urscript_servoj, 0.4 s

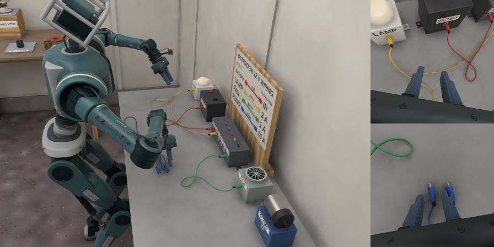R joints 65 49 -93 125 -126 103 154, 344 -247 23, 9 -39 -92, -97 -23 0, 32. L joints 53 76 -55 123 -106 61 16, 454 270 152, 46 -29 -84, -50 -86 2, 32. Torso joints 383. Base. Camera 167 -1312 957, 19 81 -56, 98 -21 3
servoj([1.1318, 0.8638, -1.6185, 2.1814, -2.2019, 1.8003, 2.6844]) # right
rq_move(180) # right
servoj([0.9256, 1.3254, -0.9670, 2.1506, -1.8426, 1.0678, 0.2836]) # left
rq_move(180) # left
set_torso([0.383])
set_base([0.000, 0.000, 0.0000])

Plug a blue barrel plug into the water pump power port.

servoj([1.1183, 0.8707, -1.6271, 2.1682, -2.2222, 1.7792, 2.6749]) # right
set_base([0.000, 0.000, 0.0001])
